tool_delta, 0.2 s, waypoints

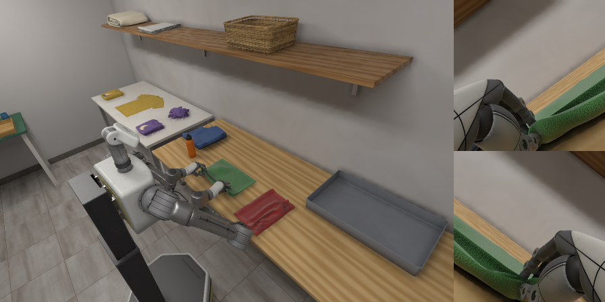R -111 1098 1113, 44 79 42, 57 -61 55, 4, tips 18 47 131, 26 67 136, 6 67 137, -11 60 132. L -262 1098 1290, 49 79 37, -62 61 -49, 5, tips 18 -46 132, 24 -68 137, 7 -67 137, -11 -59 132. Base. Camera 1131, -5 58 81, 100 9 0

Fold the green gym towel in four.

R500500500500500500496t501515494i497484494m501490496r500501499 L499500500500500500495t501483493i499518494m499512495r500499500 B500500500
